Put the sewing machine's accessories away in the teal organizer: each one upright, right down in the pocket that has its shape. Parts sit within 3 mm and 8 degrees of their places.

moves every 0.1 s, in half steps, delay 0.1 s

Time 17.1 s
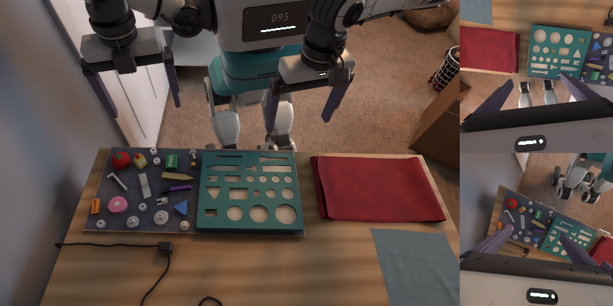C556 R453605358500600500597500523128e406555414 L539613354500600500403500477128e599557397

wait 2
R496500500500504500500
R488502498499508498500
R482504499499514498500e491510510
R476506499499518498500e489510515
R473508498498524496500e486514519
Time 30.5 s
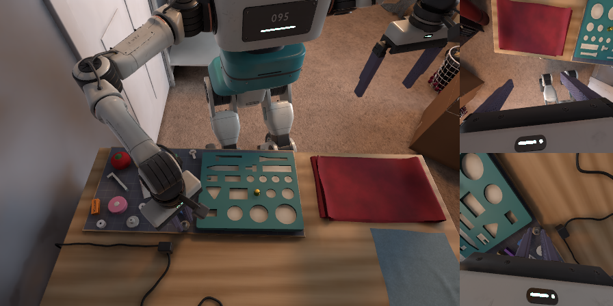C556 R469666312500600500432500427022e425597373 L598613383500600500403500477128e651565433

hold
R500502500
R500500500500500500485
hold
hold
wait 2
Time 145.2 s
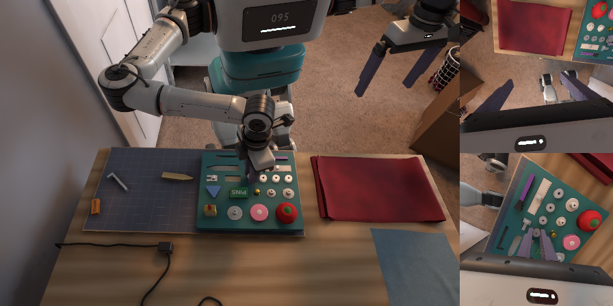C556 R515663346500600500533500406019e442595364 L598613383500600500403500477128e651564433

hold
R498502501
R499504503
R501508502
R500510500
R500508500
hold
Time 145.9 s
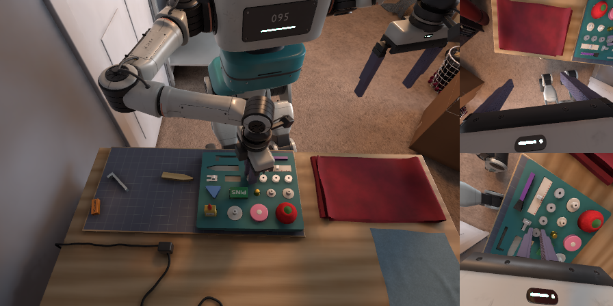C556 R515665346500600500533500406019e442595364 L598613383500600500403500477128e651564433

hold
R500502500500498500510
R500502500500498500507
hold
hold
R498490501
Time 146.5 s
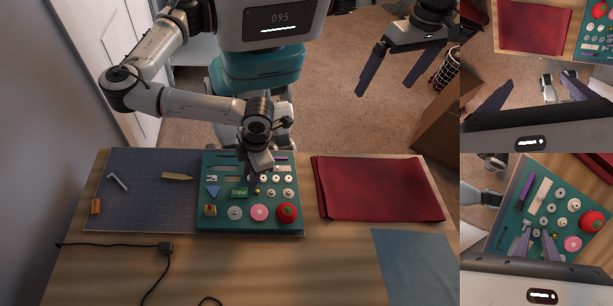C556 R515665346500600500534500406029e442596364 L598613383500600500403500477128e651564433

R497472499500502500500
R478462500500508500490
R446462500500518500500
R414474501502528499500
R387488499500536500500
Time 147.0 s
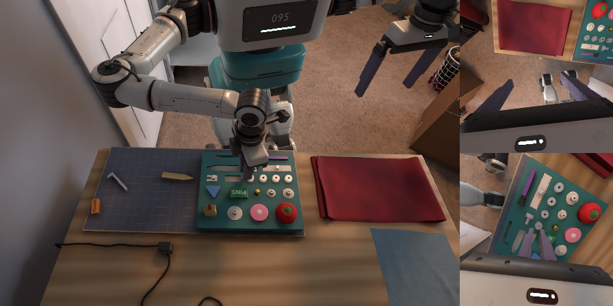C556 R509658346500600500527500404016e436593366 L599613383500600500403500477128e651564433

R373496500500540500500
R371500501501542502500
R370500499501542502500
R370500499501542502500
R370502499501542502500
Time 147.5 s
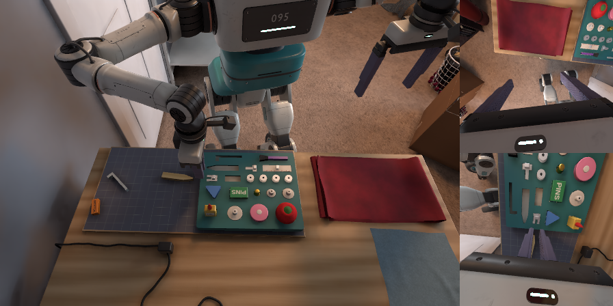C556 R475657346500600499489499401016e411593385 L598613383500600500403500477128e651565433

R370502499501542502500
R370500499500540500500
R371500501500540500500
R373510500501542502500
R379526500501540502500
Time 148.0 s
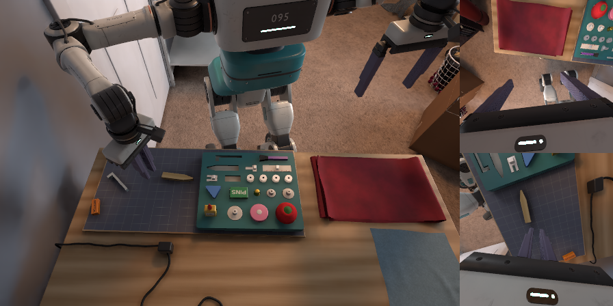C556 R439657346501600500452500413016e397594408 L598613383500600500403500477128e651565433

R400536500501532502500
R435536501501520502500
R470524500499508503500
R491510499
hold
